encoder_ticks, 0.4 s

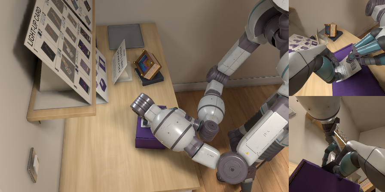R joints 40 13 -70 102 -82 -94 87, 608 51 907, 86 -34 -38, 33 -21 92, 0, tips 22 45 152, 24 73 154, 9 55 80. L joints 64 29 -44 93 76 -81 -46, 685 40 895, 0 1 -100, -1 100 1, 25, tips 21 -35 153, 30 -81 154, 6 -81 154. Torso joints 502. Base. Camera 768 1037 2063, -6 -70 -71, -100 7 1
2498,2195,1248,3210,1113,977,3034,0,22,45,152,24,73,154,9,55,80,2771,2373,1544,3106,2909,1126,1528,25,21,-35,153,30,-81,154,6,-81,154,502,0,0,2048

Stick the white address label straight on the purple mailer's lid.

2500,2195,1249,3212,1115,978,3031,11,21,34,153,24,76,155,9,54,89,2769,2371,1539,3099,2905,1128,1523,29,21,-36,154,30,-84,155,6,-84,156,501,0,0,2048
